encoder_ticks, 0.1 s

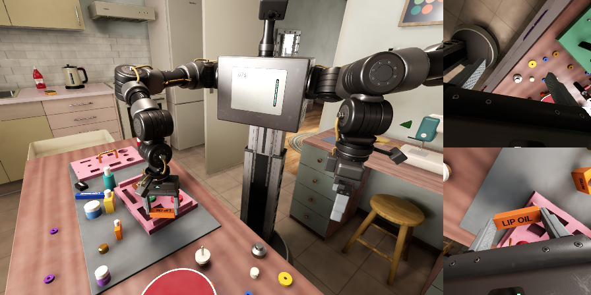R joints 92 15 -110 83 -71 4 -47, 563 -137 939, 1 0 -100, 45 -89 0, 79. L joints 117 48 -115 121 -77 13 70, 451 330 1083, 0 0 -100, 100 0 0, 110. Torso joints 811. Base. Camera 947 266 1413, -80 -41 -43, -46 89 2
3095,2215,795,2997,1246,2092,1508,79,3380,2596,741,3424,1167,2199,2848,110,811,0,0,2048

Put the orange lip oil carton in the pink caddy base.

3108,2247,775,3021,1257,2102,1619,76,3374,2596,741,3424,1169,2193,2849,110,815,0,0,2048
